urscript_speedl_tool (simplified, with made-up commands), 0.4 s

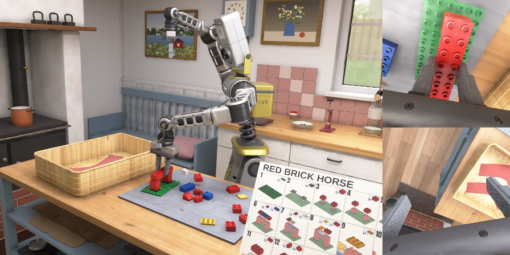R -104 82 1854, 0 100 0, 5 0 -100, 110. L -104 535 1376, -9 100 4, -88 -10 46, 30. Base. Camera 618, 1 24 97, 100 -3 0

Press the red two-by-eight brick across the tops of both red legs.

right: speedl(in_tool([0.000, 0.000, 0.000, 0.00, 0.00, 0.00]), a=5)
right: rq_move(0)
left: speedl(in_tool([0.006, 0.008, 0.004, 0.02, -0.01, 0.00]), a=5)
left: rq_move(207)
set_base([0.000, 0.000, 0.000])
